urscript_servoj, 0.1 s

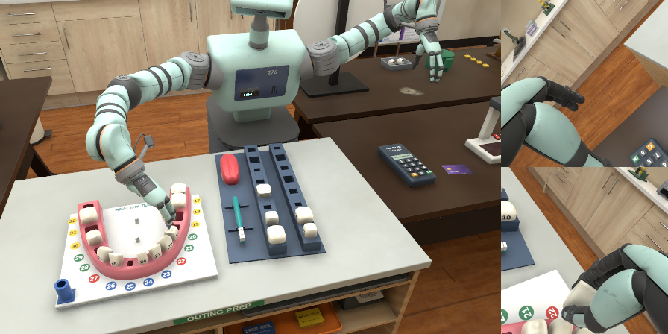R joints 96 71 -74 49 -76 78 132, 678 -374 141, -11 23 -97, 90 43 0, 16, tips 13 23 104, 17 51 106, 4 52 105. L joints 100 124 -55 116 135 -92 51, 417 414 293, 0 0 -100, -100 0 0, 81, tips 13 10 103, 18 -89 104, 3 -90 105. Torso joints 149. Base. Camera 1347 -363 733, -79 21 -58, 26 97 0
servoj([1.6763, 1.2333, -1.3000, 0.8627, -1.3258, 1.3567, 2.3072]) # right
rq_move(204) # right
set_thumb([0.013, 0.023, 0.104]) # right
set_index([0.017, 0.051, 0.106]) # right
set_middle([0.004, 0.052, 0.105]) # right
servoj([1.7507, 2.1622, -0.9657, 2.0264, 2.3602, -1.6063, 0.8926]) # left
rq_move(0) # left
set_thumb([0.013, 0.010, 0.103]) # left
set_index([0.018, -0.089, 0.104]) # left
set_middle([0.003, -0.090, 0.105]) # left
set_torso([0.149])
set_base([0.000, 0.000, 0.0000])

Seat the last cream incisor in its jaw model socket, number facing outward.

servoj([1.6783, 1.2512, -1.3295, 0.8073, -1.3935, 1.2191, 2.5935]) # right
rq_move(249) # right
set_thumb([0.015, 0.039, 0.100]) # right
set_index([0.017, 0.040, 0.101]) # right
set_middle([0.004, 0.047, 0.103]) # right
set_base([0.000, 0.000, -0.0002])
